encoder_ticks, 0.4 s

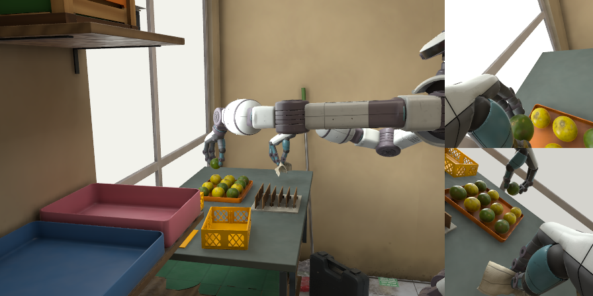R joints 87 19 -52 87 46 -75 15, 848 50 108, 0 0 -100, 81 58 0, 0, tips 21 47 154, 34 62 155, 9 63 155. L joints 117 40 -94 59 85 -47 15, 1006 329 138, 0 -5 -100, -99 14 -1, 45, tips 21 -24 153, 34 -89 154, 9 -90 154. Torso joints 417. Base. Camera -346 1654 574, 69 -70 -19, -71 -70 -2
3034,2264,1460,3036,2577,1189,2215,0,21,47,154,34,62,155,9,63,155,3377,2499,975,2720,3015,1510,2220,45,21,-24,153,34,-89,154,9,-90,154,417,0,0,2048

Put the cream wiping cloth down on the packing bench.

3040,2269,1452,3039,2582,1194,2220,0,23,64,148,32,56,153,9,55,152,3358,2480,950,2677,3010,1545,2197,30,23,-35,151,33,-84,153,9,-85,153,415,0,0,2048
